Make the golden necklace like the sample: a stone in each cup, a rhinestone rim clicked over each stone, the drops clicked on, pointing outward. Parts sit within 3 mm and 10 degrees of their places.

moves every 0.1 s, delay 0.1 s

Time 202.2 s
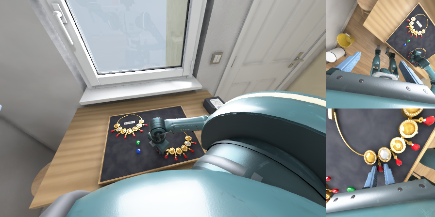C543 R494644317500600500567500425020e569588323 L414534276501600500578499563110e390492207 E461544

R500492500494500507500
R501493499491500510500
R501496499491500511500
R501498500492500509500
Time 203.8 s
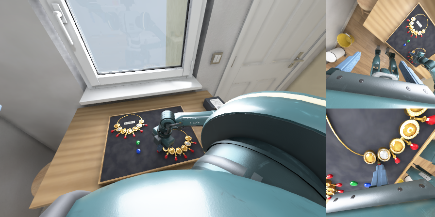C543 R494641317482597484566500425000e579581322 L414534276501600500578499563110e390492207 E461544

R500510500
R500512500
hold
hold
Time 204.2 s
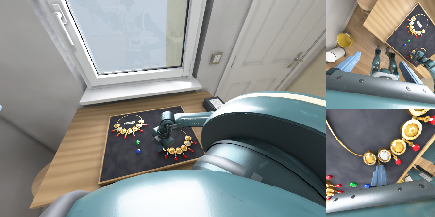C543 R494643318481597484566501425000e579582323 L414534276501600500578499563110e390492207 E461544

R500504500
R500498500
R500496500
hold
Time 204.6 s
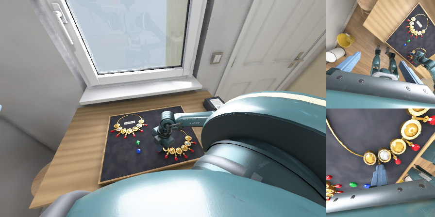C543 R494642317482597484566500425000e579581322 L414534276501600500578499563110e390492206 E461544

hold
hold
R501494500501500499540
R502487500502500497540
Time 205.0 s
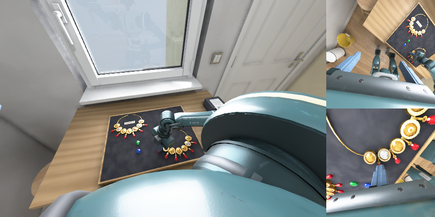C543 R494641317482597484566500425000e579581322 L414534276501600500578499563110e390492207 E461544

R505474500504500495540
R510463499506500493540
R517456499507500492540
R522457497507500492540
